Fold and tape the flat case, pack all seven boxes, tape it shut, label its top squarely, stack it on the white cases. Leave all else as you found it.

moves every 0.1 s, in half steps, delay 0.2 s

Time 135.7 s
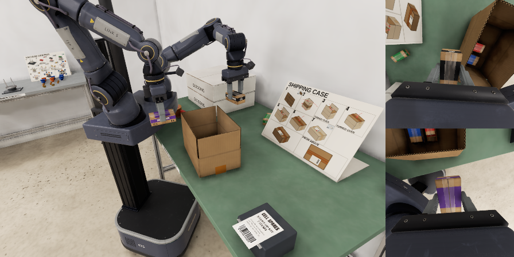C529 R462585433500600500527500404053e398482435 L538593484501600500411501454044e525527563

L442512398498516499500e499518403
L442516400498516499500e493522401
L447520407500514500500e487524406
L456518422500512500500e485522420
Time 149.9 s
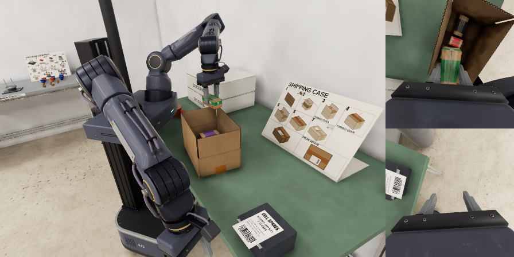C529 R491626321518597486437500422066e438533386 L512592476500600500414500448039e522521553

B500495506
B500488514
B500480522
B500473530
B500467538
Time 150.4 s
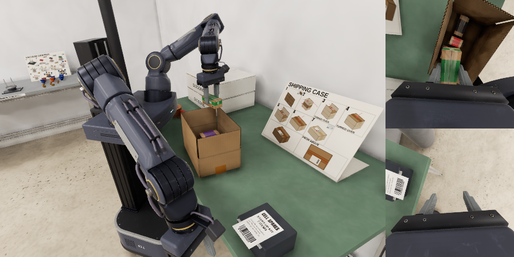C529 R494626321518597486439500421066e440533384 L512592477500600500415500447039e521521553

B501461545
B502455552
B502449559
B502444565
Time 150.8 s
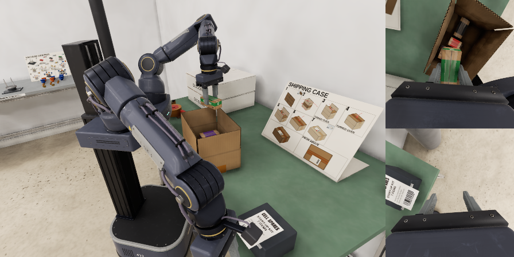C529 R509626318519597488447500415066e449533375 L511592474500600500422500438039e511521551

B502440569
B503437573
B504435575
B504430580
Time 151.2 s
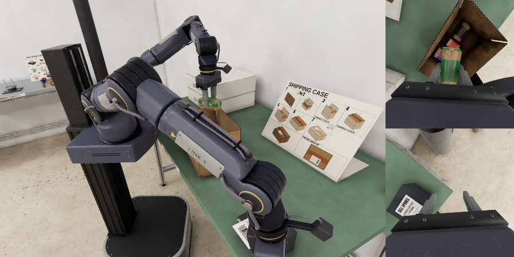C529 R542626316521597493467500406066e474533358 L509592469500600500437500423039e491521544

B504430581
B504428583
B504428583
B504427585
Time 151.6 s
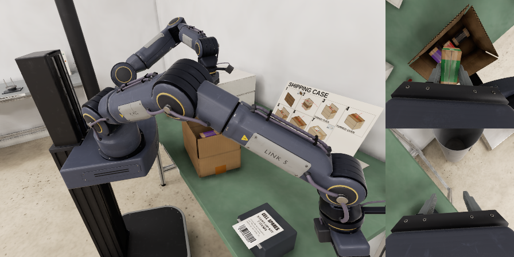C529 R573626322522597497488500401066e494533350 L509592465500600500454500411039e477522536

B504429582
B504430581
R497496503 B504431580
B504433577
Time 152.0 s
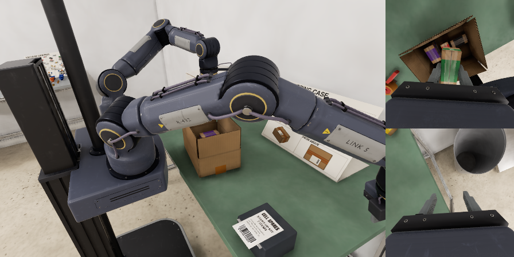C529 R607627337522597503512500401066e524533344 L510592459500600500478500403039e462521521

B503438571
B502442567
B502446563
B502453555
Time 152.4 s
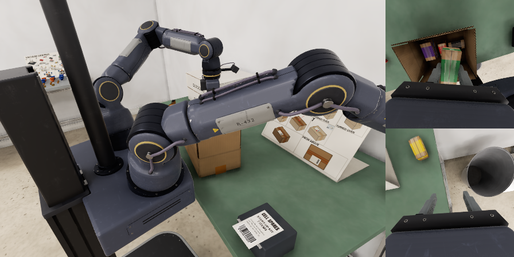C529 R634627358521597508535500406066e552533346 L512592455500600500501500400039e451521504

B502456551
B501463543
B500469536
B500476528
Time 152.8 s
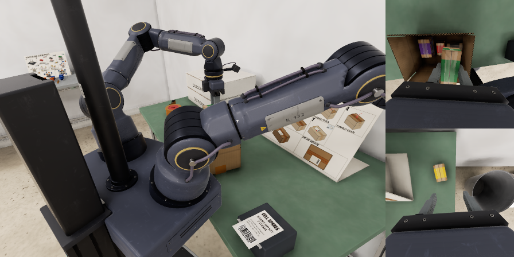C529 R651626378519597511551500414066e572533352 L514592452500600500518500402039e445521489

B500483520
B500489512
B500495505
hold
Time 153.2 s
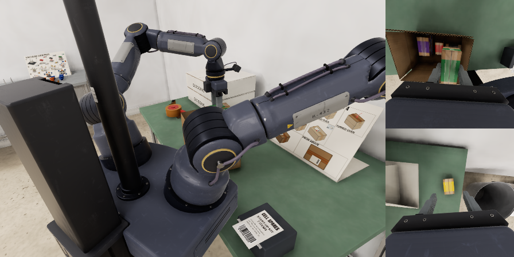C529 R659626389518597513558500419066e582533356 L515592451500600500527500404039e444521482

hold
hold
hold
L503526500
